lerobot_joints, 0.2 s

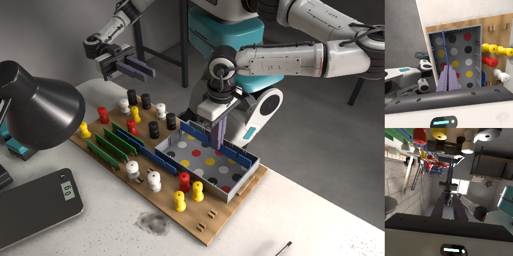R joints 49 22 -63 81 -39 61 -88, 392 117 195, -36 93 0, -93 -36 0, 24. L joints 89 90 -101 132 82 -81 -26, 299 364 75, 0 -1 -100, 93 36 0, 2. Torso joints 303. Base. Camera 637 828 669, -36 -64 -68, -87 49 -1
{"right_j1.pos": 48.8, "right_j2.pos": 22.3, "right_j3.pos": -63.2, "right_j4.pos": 81.5, "right_j5.pos": -39.1, "right_j6.pos": 61.4, "right_j7.pos": -88.2, "right_grip.pos": 18, "left_j1.pos": 89.0, "left_j2.pos": 90.4, "left_j3.pos": -101.1, "left_j4.pos": 132.4, "left_j5.pos": 82.0, "left_j6.pos": -80.8, "left_j7.pos": -26.1, "left_grip.pos": 1, "t1.pos": 302.6, "forward.pos": 0.0, "left.pos": 0.0, "turn_left.pos": 0.0}

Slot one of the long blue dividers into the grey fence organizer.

{"right_j1.pos": 48.8, "right_j2.pos": 22.3, "right_j3.pos": -63.1, "right_j4.pos": 81.4, "right_j5.pos": -39.1, "right_j6.pos": 61.4, "right_j7.pos": -88.2, "right_grip.pos": 18, "left_j1.pos": 87.0, "left_j2.pos": 88.3, "left_j3.pos": -102.4, "left_j4.pos": 131.5, "left_j5.pos": 79.6, "left_j6.pos": -79.5, "left_j7.pos": -24.6, "left_grip.pos": 0, "t1.pos": 302.6, "forward.pos": 0.0, "left.pos": 0.0, "turn_left.pos": 0.0}
